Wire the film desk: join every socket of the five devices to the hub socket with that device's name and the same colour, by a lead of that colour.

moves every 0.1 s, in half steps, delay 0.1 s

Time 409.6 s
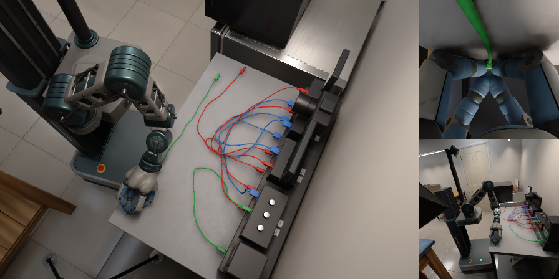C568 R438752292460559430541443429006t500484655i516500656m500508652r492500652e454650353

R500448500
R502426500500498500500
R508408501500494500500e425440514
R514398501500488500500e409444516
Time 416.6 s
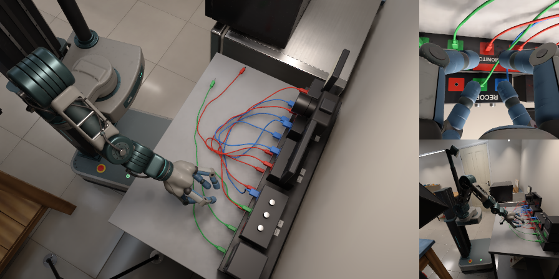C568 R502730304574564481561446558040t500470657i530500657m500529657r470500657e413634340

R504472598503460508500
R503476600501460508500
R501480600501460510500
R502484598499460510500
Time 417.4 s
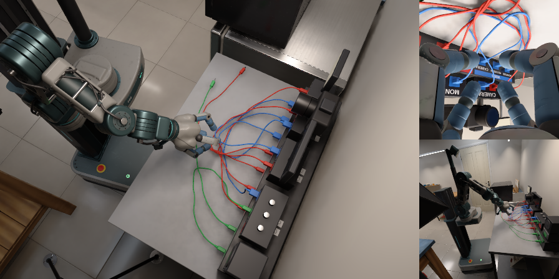C568 R502722346564574521527453584040t500470657i530500657m500529657r470500657e409628349

R500504597497462508500
R500508599497462508500e527506509
R500512599495462509500e528508515
R498516599495462507500
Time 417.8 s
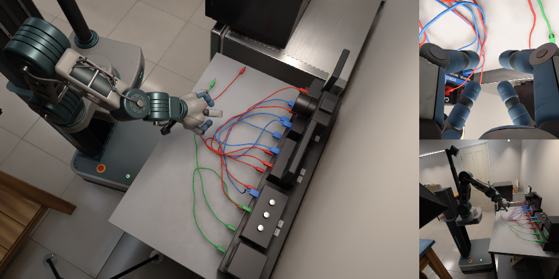C568 R502723370550579537503456590040t500470657i530500657m500529657r470500657e415629353

R500518597495462507500
R502522596495462507500
R500522595494464505500
R499518585494468503500
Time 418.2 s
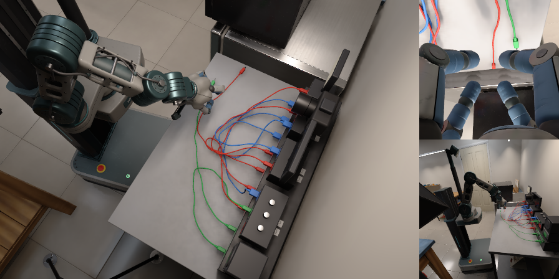C568 R502727389536582544482459590040t500470657i530500657m500529657r470500657e423630356

R499516570494474503500
R499512548496482502500
R499506530498488502500
R499502514
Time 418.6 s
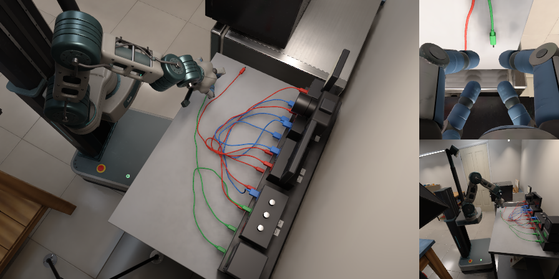C568 R501730404525585547466462586040t500470657i530500657m500529657r470500657e431631360

hold
hold
hold
R500504500502500498500t500502499i497500499m500497499r504500499
R502508504506500495500t500508497i489500496m500489496r512500496
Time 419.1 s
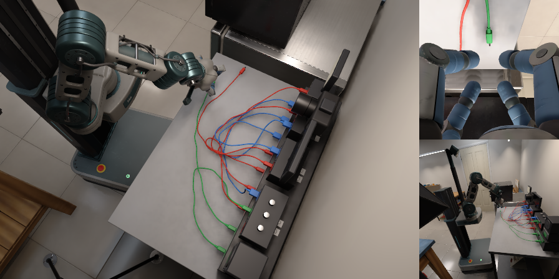C568 R501731406524585547464462585040t500470657i530500657m500529657r470500657e432631360

R505516510513498495500t500503499i495500498m500495498r505500498
R507524513519498492500t500507497i489500495m500489495r511500495
R508534517525496487500t500496502i505500503m500506503r494500502
R508540521531496485500r493500503
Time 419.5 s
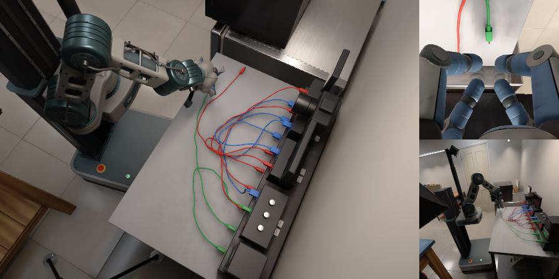C568 R502734408526580554461457582026t500476655i522500654m500521654r479500654e436634359

R510544521531498487500
R510548515527498487500
R507548511519498490500m500501500
R505546508513500493500
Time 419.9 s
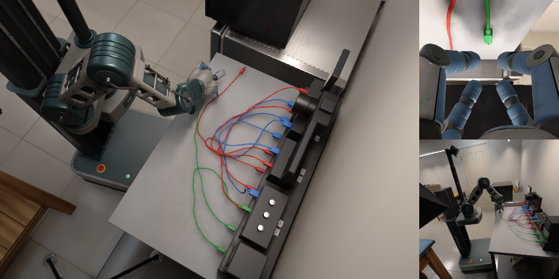C568 R504744413532563571454445570037t500472657i528500658m500528658r472500657e450647354

R502538504
R500526500e510526499
R498512500e502512500
R498504500e496506502
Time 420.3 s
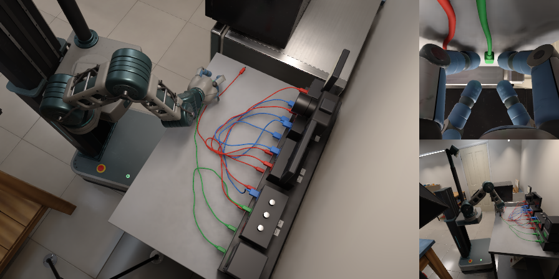C568 R505750413534559574453443567037t500472657i528500658m500528657r472500657e454653353

Ri501500500e500502500
hold
hold
Ri502500500
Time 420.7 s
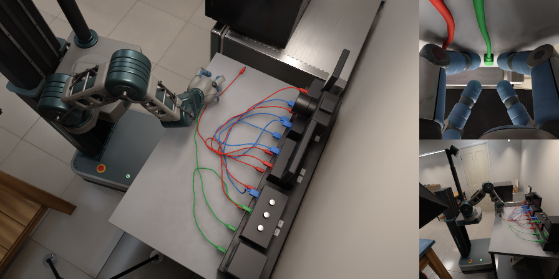C568 R505751413534559574453443567037t500473657i527500657m500528657r472500657e453653353

R500504500t500511500i489500500m500489500r511500500
R500506500
R500506502t500512500i489500500m500488500r512500500
R500506502t500504497i492500496m500492496r508500496
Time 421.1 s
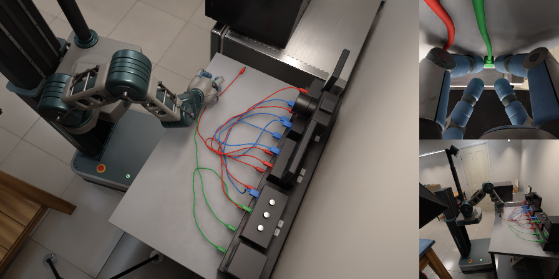C568 R505751413534559573453443567019t500481658i520500658m500519657r481500658e454654353

R500506500t500517488i473500481m500475482r525500482
R500508500t500529478i458500464m500462466r538500466
R500506500t500531477i456500460m500464466r536500466
Rt500531478i456500461m500466469
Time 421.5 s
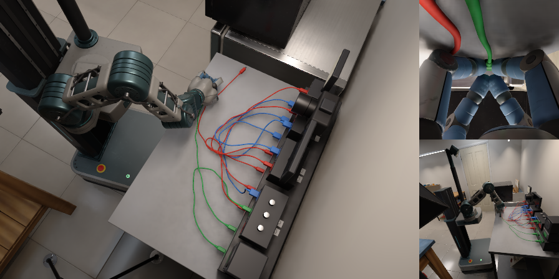C568 R505752413534559574453443567006t500483655i517500656m500509651r492500651e454654353

Rr534500469
R500502500
R500494500
R500484500
R500462500
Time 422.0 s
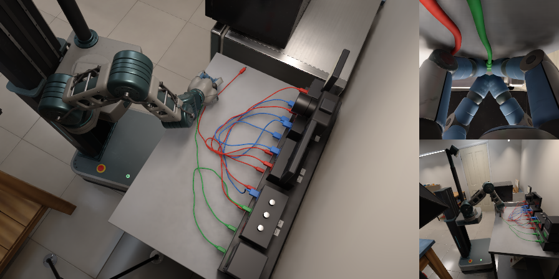C568 R505752413534559573453443567006t500484655i516500655m500508651r492500651e454654353

R500440500
R500420498
R499404492500502500500
R497398476500508500500
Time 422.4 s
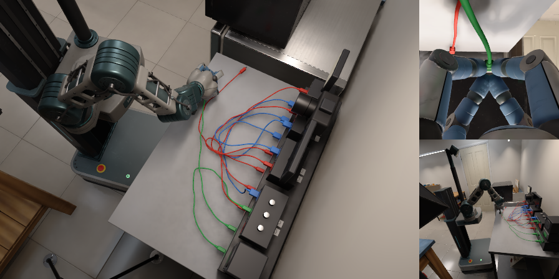C568 R505738413534559573453443568006t500484655i516500655m500508651r492500651e448646354

R493406454500514502500
R491424431500522502500
R488448411500530500500
R487470399500534500500
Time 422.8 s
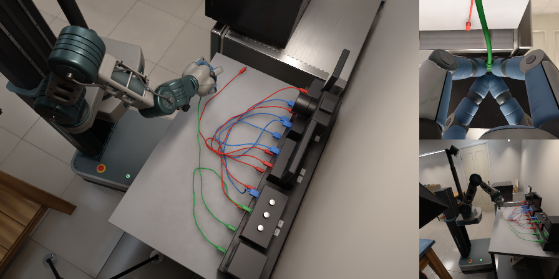C568 R503719399545559566465443575006t500484655i516500655m500508651r492500651e426632351

R487488395500534500500e436494483
R489498393500534500500
R487500393500536500500
R486498391500536502500
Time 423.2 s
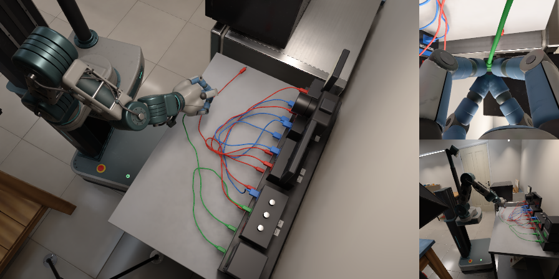C568 R501717379559559555483443580006t500484655i516500655m500508651r492500651e416631349

R487498393500536502500
R487500393498536500500
R487500393498536500500
R487498393500536500500
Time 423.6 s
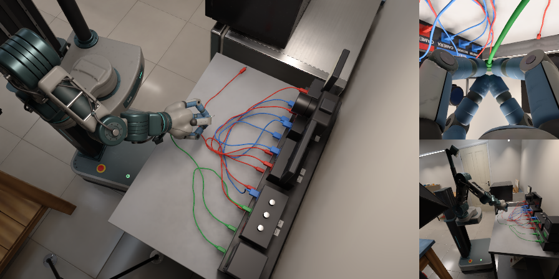C568 R498717355571560537505443582006t500484655i516500655m500508651r492500651e408630347

R487498393500536502500
R489500393498536502500
R489500393498536500500
R489498393500536500500e483506492
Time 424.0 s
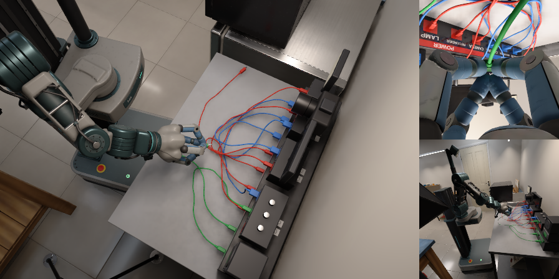C568 R496717332578561518526444578006t500484655i516500655m500508651r492500651e403630345

R487498393500536500500
R487498395498536500500
R489500395498536502500
R489500395500536502500
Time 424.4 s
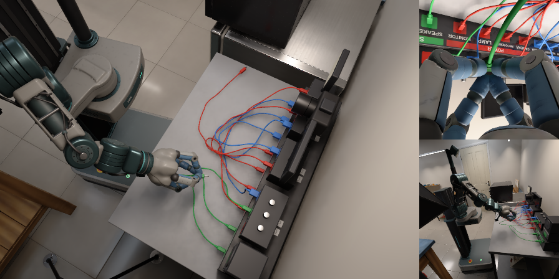C568 R493716308579561497546444569006t500484655i516500655m500508651r492500651e400631343

R491498394500536500500
R495500394500536500500
R501502397500532500500
R512504402498528502500
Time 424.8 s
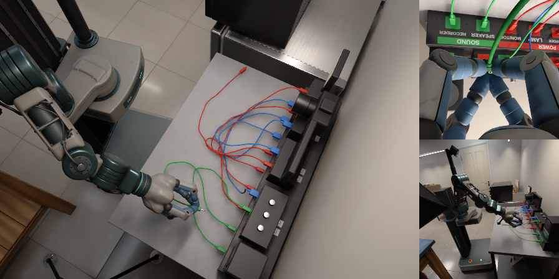C568 R491716285576561477562444555006t500484655i516500655m500508651r492500651e402632339

R525508411498524502500
R540510423498518500500
R548512439500512500500e545528465
R544512459e535526472
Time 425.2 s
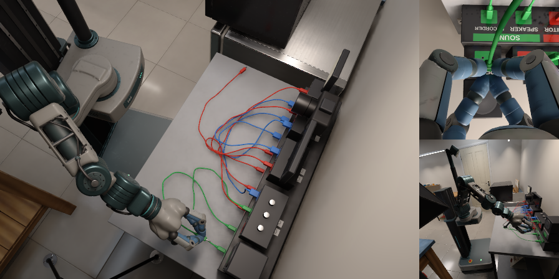C568 R497718267571562466570444545006t500484655i516500655m500508651r492500651e410635331

R534508478
R521504492
hold
hold
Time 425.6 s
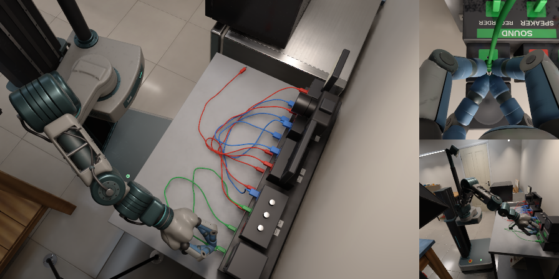C568 R503720262570562465571444543006t500484655i516500655m500508651r492500651e416639327

hold
hold
hold
R500500500
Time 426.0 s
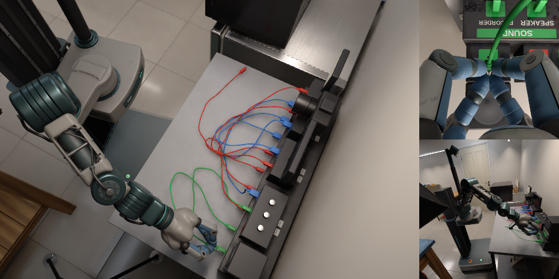C568 R503720262570562465571444544006t500484655i516500655m500508651r492500651e416639327

hold
hold
R504504500
R508510497
R511518493
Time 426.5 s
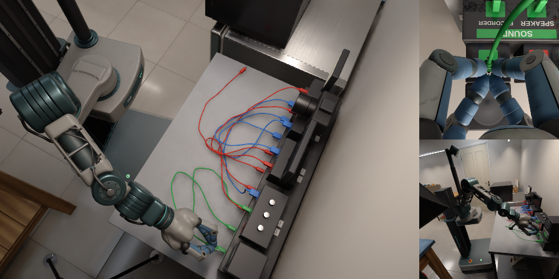C568 R504720262570562465571444544006t500484655i516500655m500508651r492500651e416640327

R513524493
R515520492
R515516492
R513508495
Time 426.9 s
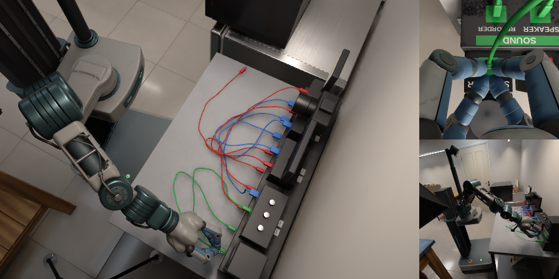C568 R507725260570562465571444544006t500484655i516500655m500508651r492500651e419642324

R512504495
R510500495
R510500495
R510500495
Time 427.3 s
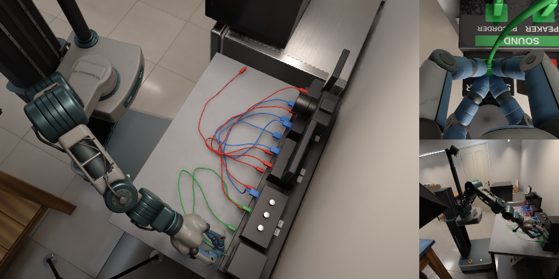C568 R509725259570562465571444544006t500484655i516500655m500508651r492500651e421644323

R512500495
R513500493
R519502492
R523502489498500498500
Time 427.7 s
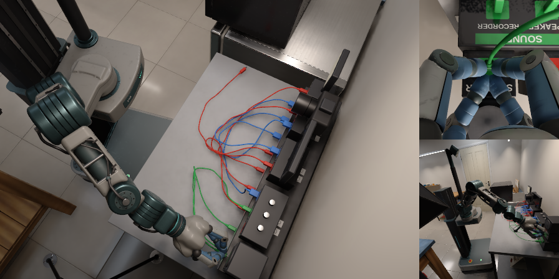C568 R511726258570562465571444543006t500484655i516500655m500508651r492500651e423645322

R525500487
R529500485498500496500
R527500487498500496500
hold
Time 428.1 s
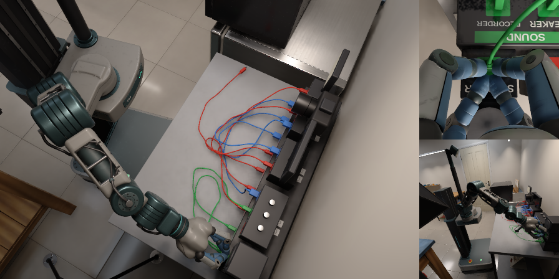C568 R512726257570562465571444543005t500484654i517500655m500508651r492500651e425646321

hold
R513502495t500523485i464500473m500473478r527500478
R502502500t500508496i486500493m500490494r510500494
R498502502t500499500i501500500m500501500r499500500
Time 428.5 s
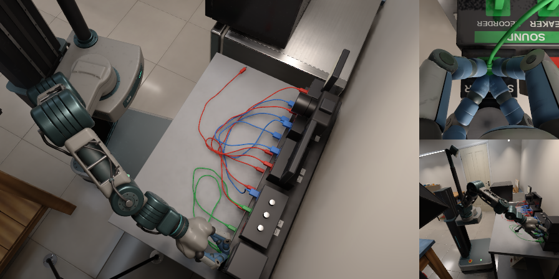C568 R512726257571561465570444544006t500484655i517500655m500509651r492500651e425646321

R496502502t500497500i503500500m500503500r497500500
R487500507t500496500i504500500m500504500r496500500
R473496515t500491501i509500501m500512503r488500503
R453486527t500489502i511500501m500514504r486500504
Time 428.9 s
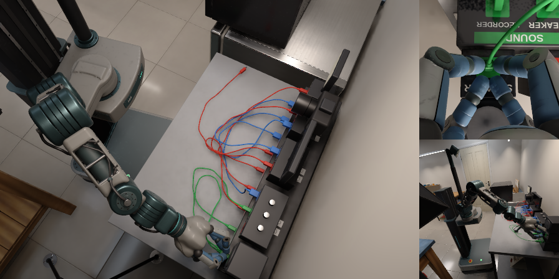C568 R511726258571560464570444544016t500479655i521500656m500513652r487500652e423645322

R438480541500498500500t500493502i507500501m500513504r487500504
R438480563502492502500r491500503
R453480585502486504500m500505501
R485484602503480506500m500503501
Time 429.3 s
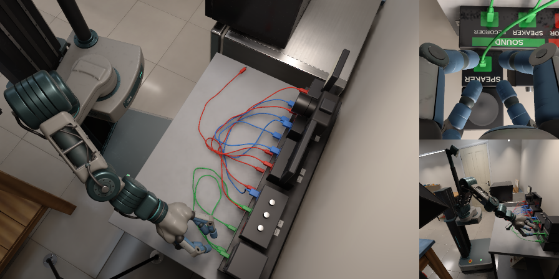C568 R498721271572561468568444547039t500470657i529500657m500528657r472500657e411636331

R510490610503476506500e481480544
R524494610503474508500r499500500
R524494608503472508500
R528492608503472508500
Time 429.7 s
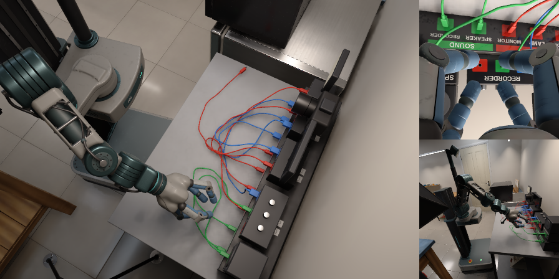C568 R500719292574565480562446557041t500470657i529500657m500529657r471500657e409633338

R528494610503472508500
R526494608501474508500
R526494608501474508500
R526498608501474508500
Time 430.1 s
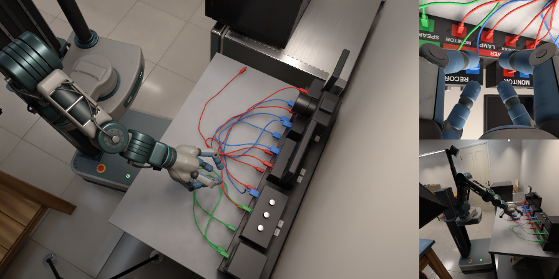C568 R505718315572569495553449568041t500470657i529500657m500529657r470500657e409630344

R528500608501472508500
R528502608501472508500
R526504608501474508500
R526506608499474506500
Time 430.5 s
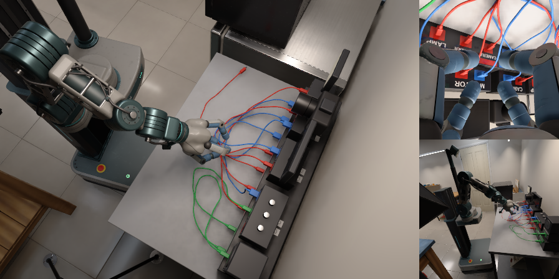C568 R511718338568573509542452577041t500470657i529500657m500529657r470500657e412628349

R526506608499474506500
R526508608499474508500
R526512608499474508500e536506516
R526514608497474506500e542508518
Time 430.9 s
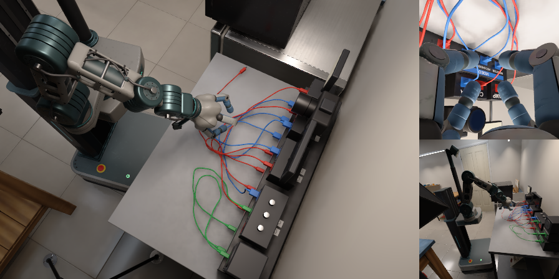C568 R516720362561577520529455584041t500470657i529500657m500529657r470500657e418628353

R526514608497474506500e547508521
R526516608497474506500e551512525
R526520608499474506500
R523518606497476506500
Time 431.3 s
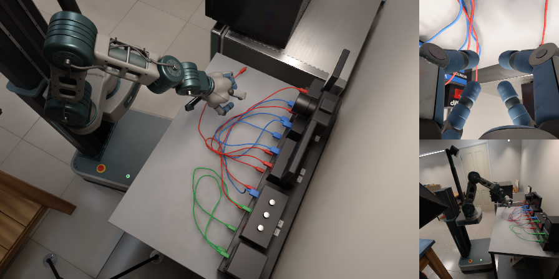C568 R521724385552580529515458589041t500470657i529500657m500529657r470500657e428630358

R525520606497476506500
R524518608496474504500
R523516604496474504500
R520516590496478504500
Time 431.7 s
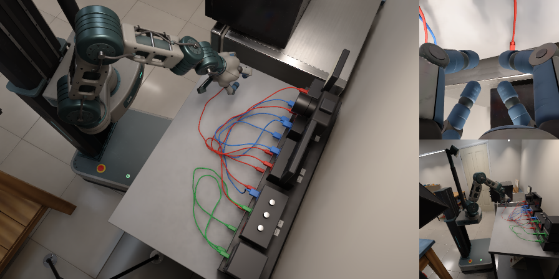C568 R526728408543583536499461592041t500470657i529500657m500529657r470500657e441633365

R518514575496482502500
R512508553498488502500
R508504533500492500500
R501502514500496500500
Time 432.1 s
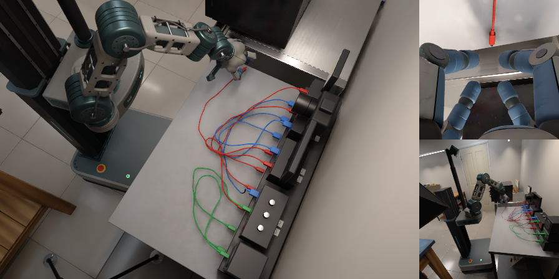C568 R529730422536585539490462592041t500470657i529500657m500529657r470500657e451635372

R500500502
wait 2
R500500500
R500502502t500503499i497500499m500497499r504500499
R502506504504500498500t500508497i489500496m500488496r512500496
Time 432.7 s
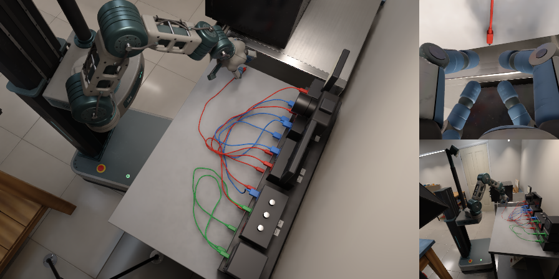C568 R529731423536585539489462592041t500470657i529500657m500529657r470500657e452636373

R505512506507500493500t500503498i495500498m500495498r505500498
R507518507513500487500t500507497i488500495m500488495r512500495
R511528513518500482500t500496503i505500503m500506503r494500503
R514536519524500479500t500496502m500507503
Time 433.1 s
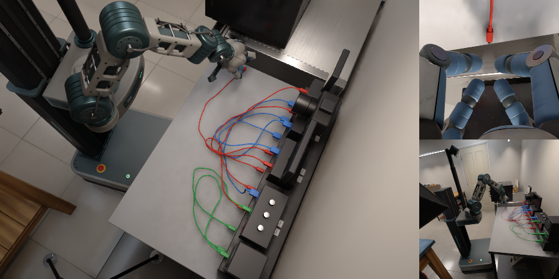C568 R530733425540581543487459590026t500476655i521500654m500521654r479500654e453637372

R514544519526500479500t500495502r491500503
R514548517524500477500i504500501r496500501
R511548513518500482500e530556501
R507548509513500489500e528554501
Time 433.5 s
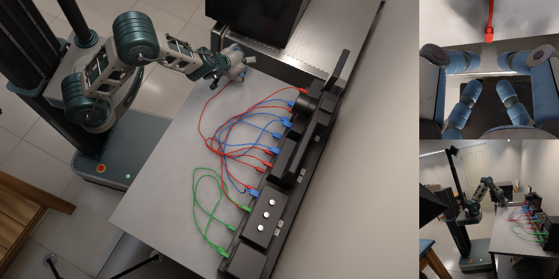C568 R534741429551566556479447582037t500472657i527500657m500527657r472500657e459645372

R502542504507500493500
R502532500
R500518500
hold
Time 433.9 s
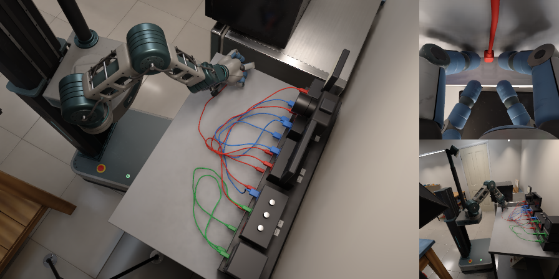C568 R535750430555559559476443579037t500472657i528500657m500528657r472500657e464653373

R498504500500500500500
hold
Rt500499501i501500501
Rt500504501i496500501m500495500r506500500
R500506500t500511500i489500500m500489500r512500500
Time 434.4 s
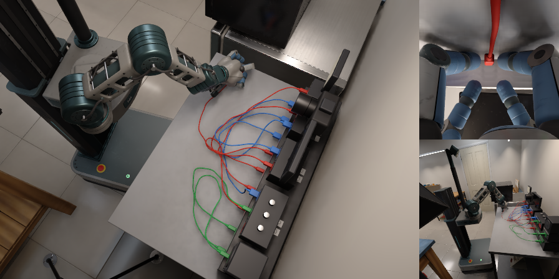C568 R535751430555559559476443579036t500473657i527500657m500528657r472500657e464654373

R500508502t500512500i488500500m500489500r512500500
R502508502t500511500i489500500m500489500r511500500
R500506500t500511493i482500490m500483490r517500490
R500508500t500523483i465500473m500468475r532500474
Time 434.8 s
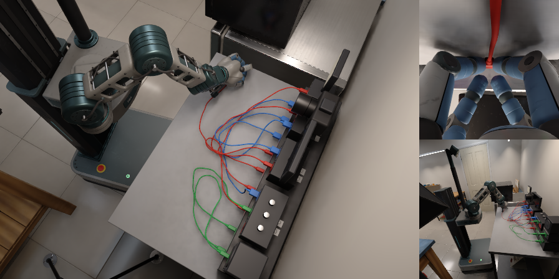C568 R535752430555559560476443578014t500482659i518500659m500515657r486500657e465655373

R500510500t500530476i456500460m500464466r536500465
Rt500530477i456500460m500466468r534500467
Rt500530478m500466468r534500468
R500504498
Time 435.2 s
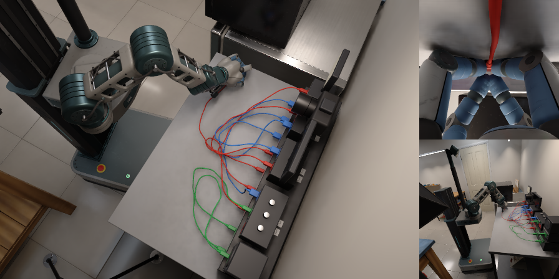C568 R535752431555559560476443578006t500483655i516500656m500508652r492500652e465655373

R500500498
R500490498
R500476498
R500450500
R500430500
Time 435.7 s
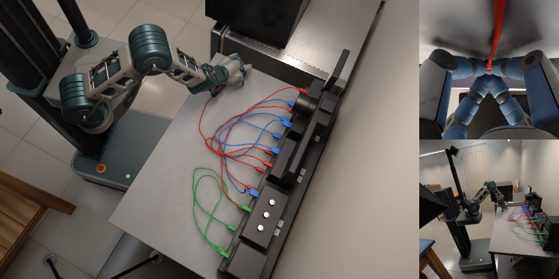C568 R535750430555559559476443579006t500484655i516500656m500508652r492500652e464653373

R499410494
R497400486500504500500
R492400467500510500500
R484412445500514500500
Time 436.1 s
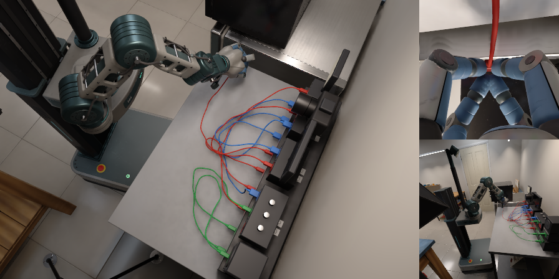C568 R535732429556559559477443579006t500484655i516500656m500508652r492500652e454642370

R480436422500520500500
R476460406500526502500
R473480398500528502500
R473492396500528500500
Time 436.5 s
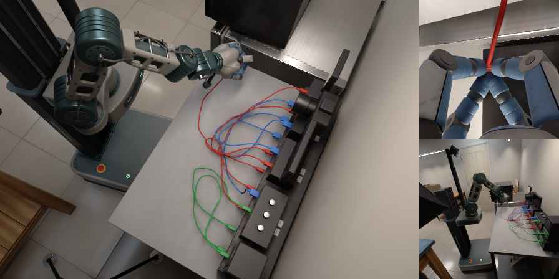C568 R531718413563559550489443581006t500484655i516500656m500508652r492500652e438633364

R473500394500528500500
R473500396500528502500
R473500396498530502500e448492485
R473500394498530500500e450494487
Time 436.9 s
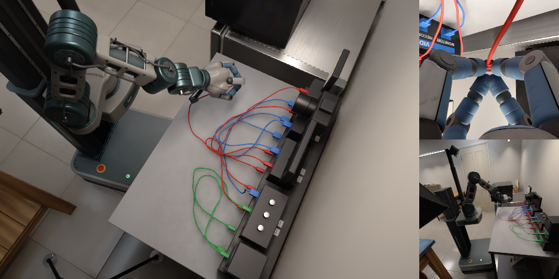C568 R525717391572559536506443582006t500484655i516500656m500508652r492500652e427630359

R471498395500528500500t500529480i456499460e450496487
R473498394500528502500
R473498396498530502500
R473500394498530502500
